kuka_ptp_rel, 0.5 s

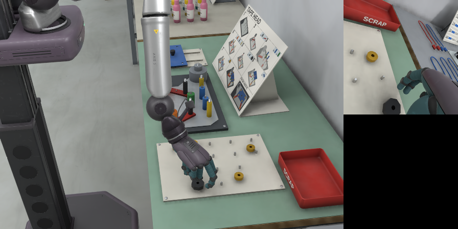R joints 22 79 -25 92 -23 -27 48, 465 -351 42, 0 0 -100, 73 -68 0, 63, tips 15 8 124, 23 86 125, 6 86 125, -10 40 66, -21 39 60. Torso joints 907. Base. Camera 330 -1174 845, 7 82 -57, 99 -11 -3

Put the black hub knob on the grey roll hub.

PTP_REL {A1 0.06, A2 2.87, A3 -0.04, A4 -1.97, A5 1.52, A6 -0.63, A7 -0.40}
GRIP(37.5)
SET_thumb({thumb_x 0.0, thumb_y 13.3, thumb_z 0.1})
SET_index({index_x -0.8, index_y -12.6, index_z -0.7})
SET_middle({middle_x 0.0, middle_y -13.2, middle_z 0.0})
